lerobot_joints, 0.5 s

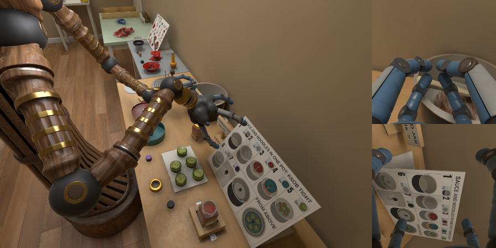R joints 85 56 -102 130 14 -76 99, 679 -401 257, 74 -19 -64, 32 -74 59, 187, tips 0 -104 179, 103 0 179, 0 103 179, -103 0 179. L joints 40 29 -105 100 -59 -82 -136, 712 31 190, 97 24 -5, 20 -67 72, 19, tips 0 19 179, 18 0 179, 0 -19 179, -20 4 179. Torso joints 448. Base. Camera 308 -892 804, 27 67 -69, 94 -35 3
{"right_j1.pos": 85.2, "right_j2.pos": 56.2, "right_j3.pos": -101.7, "right_j4.pos": 129.6, "right_j5.pos": 14.0, "right_j6.pos": -75.8, "right_j7.pos": 98.6, "right_grip.pos": 96, "right_thumb_x.pos": 0.0, "right_thumb_y.pos": -103.8, "right_thumb_z.pos": 178.8, "right_index_x.pos": 103.1, "right_index_y.pos": 0.0, "right_index_z.pos": 179.1, "right_middle_x.pos": 0.0, "right_middle_y.pos": 103.0, "right_middle_z.pos": 179.1, "right_ring_x.pos": -103.1, "right_ring_y.pos": 0.0, "right_ring_z.pos": 179.1, "left_j1.pos": 39.8, "left_j2.pos": 28.8, "left_j3.pos": -104.8, "left_j4.pos": 100.2, "left_j5.pos": -59.1, "left_j6.pos": -81.8, "left_j7.pos": -136.4, "left_grip.pos": 10, "left_thumb_x.pos": 0.0, "left_thumb_y.pos": 18.9, "left_thumb_z.pos": 179.2, "left_index_x.pos": 18.4, "left_index_y.pos": 0.1, "left_index_z.pos": 178.6, "left_middle_x.pos": -0.4, "left_middle_y.pos": -19.3, "left_middle_z.pos": 179.2, "left_ring_x.pos": -20.1, "left_ring_y.pos": 4.3, "left_ring_z.pos": 179.1, "t1.pos": 447.6, "forward.pos": 0.0, "left.pos": 0.0, "turn_left.pos": 0.0}

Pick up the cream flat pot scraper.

{"right_j1.pos": 85.2, "right_j2.pos": 56.2, "right_j3.pos": -101.7, "right_j4.pos": 129.7, "right_j5.pos": 14.0, "right_j6.pos": -76.0, "right_j7.pos": 98.7, "right_grip.pos": 96, "right_thumb_x.pos": 0.0, "right_thumb_y.pos": -103.8, "right_thumb_z.pos": 179.4, "right_index_x.pos": 103.4, "right_index_y.pos": 0.0, "right_index_z.pos": 179.0, "right_middle_x.pos": 0.0, "right_middle_y.pos": 103.4, "right_middle_z.pos": 179.0, "right_ring_x.pos": -103.4, "right_ring_y.pos": 0.0, "right_ring_z.pos": 179.0, "left_j1.pos": 33.2, "left_j2.pos": 24.7, "left_j3.pos": -93.6, "left_j4.pos": 104.6, "left_j5.pos": -52.9, "left_j6.pos": -86.5, "left_j7.pos": -138.5, "left_grip.pos": 27, "left_thumb_x.pos": 0.0, "left_thumb_y.pos": 36.1, "left_thumb_z.pos": 178.8, "left_index_x.pos": 37.2, "left_index_y.pos": 0.1, "left_index_z.pos": 179.3, "left_middle_x.pos": -0.4, "left_middle_y.pos": -37.3, "left_middle_z.pos": 179.1, "left_ring_x.pos": -56.0, "left_ring_y.pos": -8.9, "left_ring_z.pos": 178.9, "t1.pos": 447.3, "forward.pos": -0.3, "left.pos": -0.1, "turn_left.pos": 0.0}
